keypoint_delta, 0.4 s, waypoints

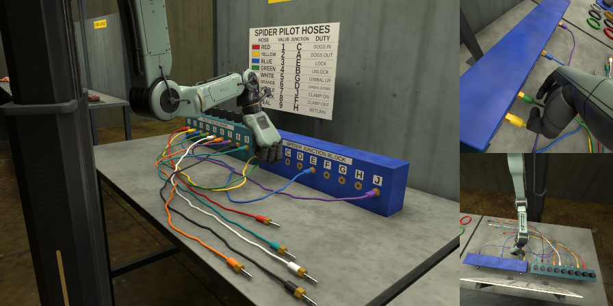R 114 350 1090, -6 92 38, 56 34 -75, 11, tips 22 35 128, 23 78 131, 8 52 90, -14 49 80. Base. Camera 415, 0 29 96, 100 0 0

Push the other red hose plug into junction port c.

R489467457503503496493501499t500500500i500499500m500500500r500499499 B500500500
